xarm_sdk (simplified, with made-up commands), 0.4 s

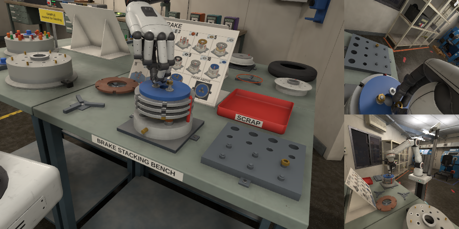R 528 -165 1047, -5 -5 -100, -68 -73 7, 9, tips 21 51 176, 34 80 177, 9 82 178, -14 61 80, -31 59 72. Base. Camera -93 -377 1264, 86 22 -46, 28 -96 7
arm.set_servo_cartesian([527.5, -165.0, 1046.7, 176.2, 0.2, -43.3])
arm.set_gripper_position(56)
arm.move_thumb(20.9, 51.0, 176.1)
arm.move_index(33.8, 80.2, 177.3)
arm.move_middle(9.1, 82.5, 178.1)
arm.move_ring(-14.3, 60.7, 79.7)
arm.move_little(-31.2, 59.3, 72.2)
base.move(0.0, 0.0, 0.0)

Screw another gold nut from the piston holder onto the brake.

arm.set_servo_cartesian([526.9, -163.6, 1042.3, 176.2, 0.2, -43.3])
arm.set_gripper_position(0)
arm.move_thumb(20.9, 58.8, 173.4)
arm.move_index(33.3, 77.8, 176.5)
arm.move_middle(8.8, 77.0, 175.9)
arm.move_ring(-14.9, 60.7, 80.1)
arm.move_little(-30.6, 59.3, 72.3)
